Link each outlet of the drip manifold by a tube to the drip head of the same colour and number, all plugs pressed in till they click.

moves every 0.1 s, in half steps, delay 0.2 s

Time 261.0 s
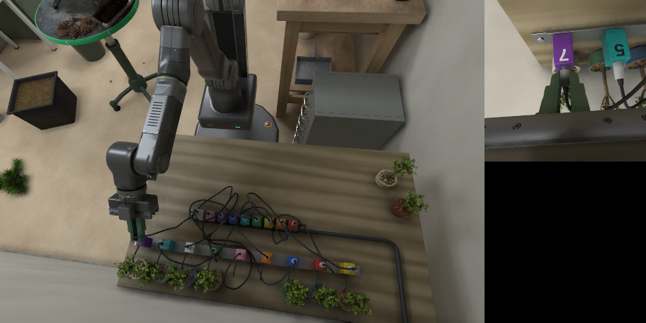C565 R417668273492568427599500489011e454594395

R500542498
hold
R498540498
R500528498
R500514500
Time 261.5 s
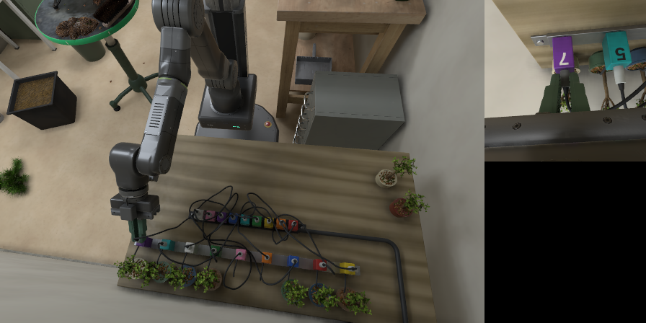C565 R417669273492567426599500489011e454594395

R500502500
R500494502
R500492502
hold
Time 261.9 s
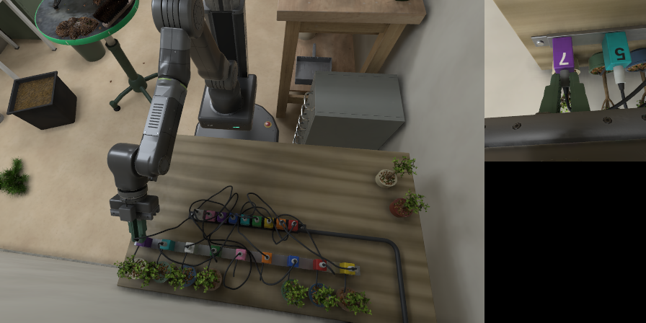C565 R417669273492570429599500489011e454594395

hold
R500494502500502500510
R500496502500500500509
R500500502498500500500
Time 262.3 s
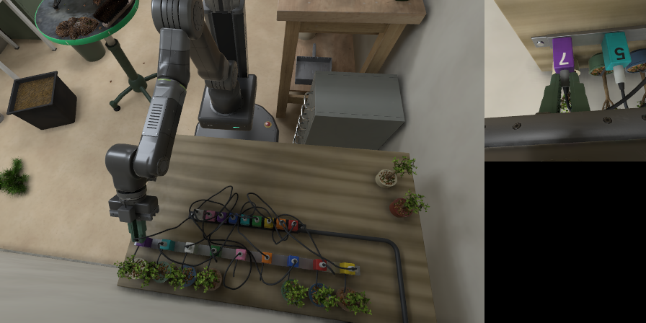C565 R417669273493571430599499489011e454594395

R500502502
R500502502
R502496504
R502478520
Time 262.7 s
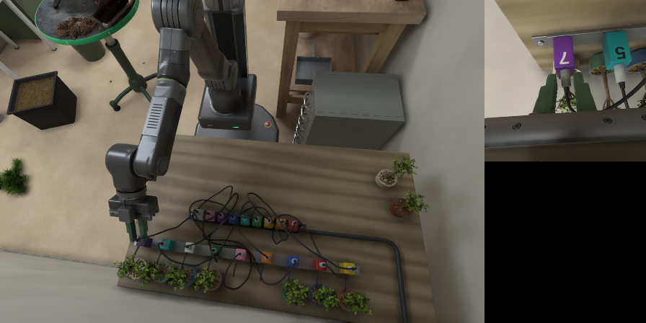C565 R416669273492570429599499488021e454594395

R504458543
R507436565
R511422579
R514416590502500500500
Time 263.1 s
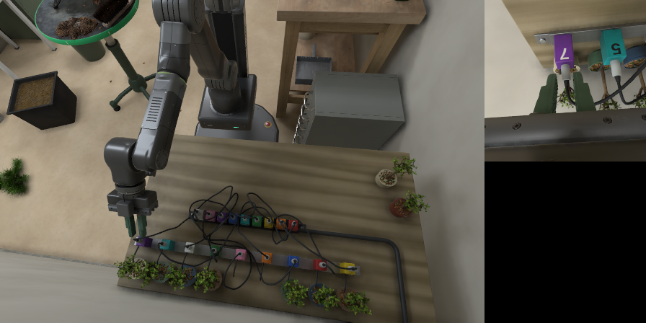C565 R417665277492570429599499488020e454592400

R518418592506500501500
R530424595512500499500
R544434598518500498500
R556444599526500498500
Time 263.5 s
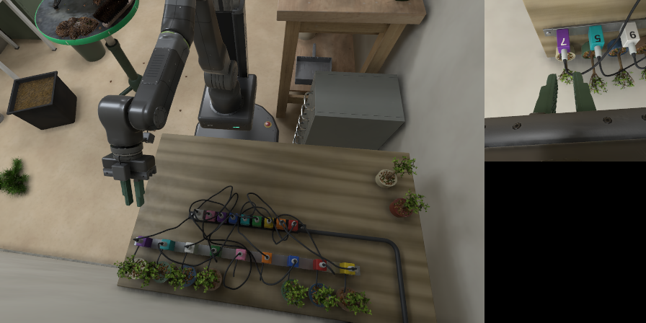C565 R419650293492571430599499488020e458585420

R556456593528500498500
R537474557518500498500
R512492521
hold
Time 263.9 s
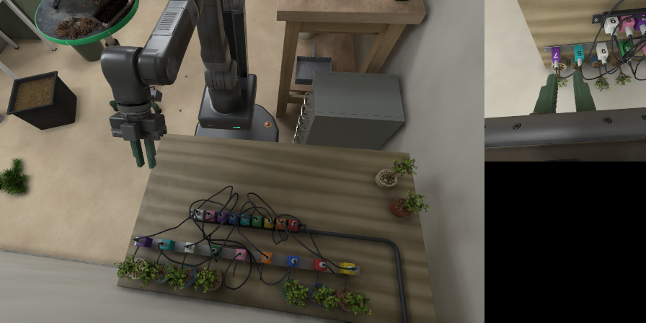C565 R431635316493582443599500488020e462583438

hold
hold
hold
R502500498
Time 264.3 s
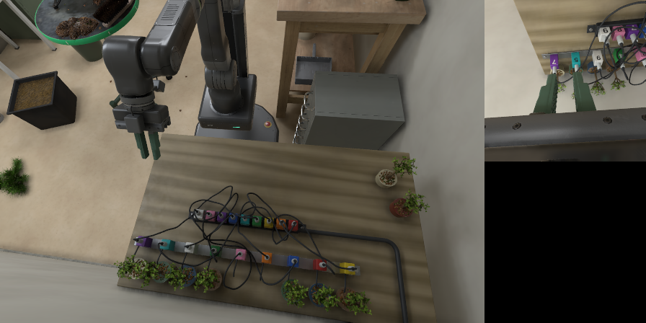C565 R432634319494584446599500488020e463583440

hold
hold
R500500500
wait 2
R525484538512500499540
R546470570522500498540
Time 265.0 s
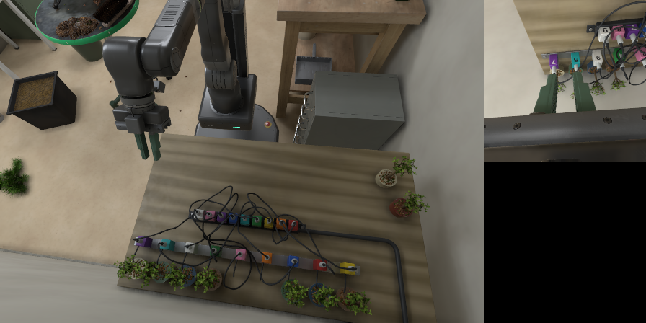C565 R432634319494584446599499488020e463583439

R542468568520500500540
R526480542514500499540
R514492521508500499540
R505498506502500498540
